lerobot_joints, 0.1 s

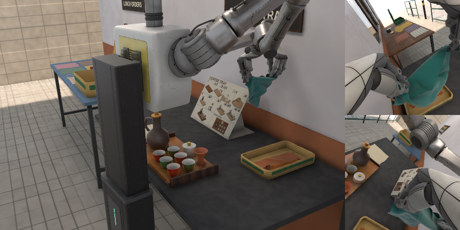R joints 124 54 -137 131 27 -1 66, 490 -37 423, 9 -1 -100, 11 99 0, 0, tips 18 45 135, 26 52 135, 6 52 136, -11 51 132. L joints 71 18 -33 47 -92 94 122, 670 -26 412, -17 2 -98, 11 99 0, 0, tips 18 -46 135, 25 -55 136, 7 -53 136, -11 -52 131. Torso joints 913. Base. Camera -575 -1086 828, 50 79 -36, 83 -55 -4
{"right_j1.pos": 124.3, "right_j2.pos": 53.6, "right_j3.pos": -137.2, "right_j4.pos": 130.8, "right_j5.pos": 26.8, "right_j6.pos": -0.8, "right_j7.pos": 66.2, "right_grip.pos": 0, "right_thumb_x.pos": 17.6, "right_thumb_y.pos": 45.0, "right_thumb_z.pos": 134.9, "right_index_x.pos": 25.8, "right_index_y.pos": 52.0, "right_index_z.pos": 135.0, "right_middle_x.pos": 5.6, "right_middle_y.pos": 52.0, "right_middle_z.pos": 136.0, "right_ring_x.pos": -10.9, "right_ring_y.pos": 51.2, "right_ring_z.pos": 131.7, "left_j1.pos": 71.4, "left_j2.pos": 18.3, "left_j3.pos": -33.1, "left_j4.pos": 46.6, "left_j5.pos": -92.3, "left_j6.pos": 94.3, "left_j7.pos": 121.5, "left_grip.pos": 0, "left_thumb_x.pos": 17.6, "left_thumb_y.pos": -45.6, "left_thumb_z.pos": 134.9, "left_index_x.pos": 25.3, "left_index_y.pos": -54.5, "left_index_z.pos": 135.8, "left_middle_x.pos": 7.0, "left_middle_y.pos": -52.7, "left_middle_z.pos": 136.3, "left_ring_x.pos": -11.2, "left_ring_y.pos": -51.5, "left_ring_z.pos": 131.0, "t1.pos": 913.5, "forward.pos": 0.0, "left.pos": 0.0, "turn_left.pos": 0.0}

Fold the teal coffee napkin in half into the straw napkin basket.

{"right_j1.pos": 124.3, "right_j2.pos": 53.6, "right_j3.pos": -137.2, "right_j4.pos": 130.8, "right_j5.pos": 26.8, "right_j6.pos": -0.8, "right_j7.pos": 66.2, "right_grip.pos": 0, "right_thumb_x.pos": 20.2, "right_thumb_y.pos": 65.1, "right_thumb_z.pos": 127.7, "right_index_x.pos": 22.6, "right_index_y.pos": 42.9, "right_index_z.pos": 131.3, "right_middle_x.pos": 5.5, "right_middle_y.pos": 45.5, "right_middle_z.pos": 132.6, "right_ring_x.pos": -11.0, "right_ring_y.pos": 51.1, "right_ring_z.pos": 131.7, "left_j1.pos": 71.4, "left_j2.pos": 18.3, "left_j3.pos": -33.1, "left_j4.pos": 46.6, "left_j5.pos": -92.3, "left_j6.pos": 94.3, "left_j7.pos": 121.5, "left_grip.pos": 0, "left_thumb_x.pos": 16.7, "left_thumb_y.pos": -42.6, "left_thumb_z.pos": 132.9, "left_index_x.pos": 25.3, "left_index_y.pos": -61.5, "left_index_z.pos": 135.8, "left_middle_x.pos": 7.0, "left_middle_y.pos": -63.7, "left_middle_z.pos": 135.4, "left_ring_x.pos": -11.2, "left_ring_y.pos": -61.5, "left_ring_z.pos": 132.0, "t1.pos": 913.5, "forward.pos": 0.0, "left.pos": 0.0, "turn_left.pos": 0.0}
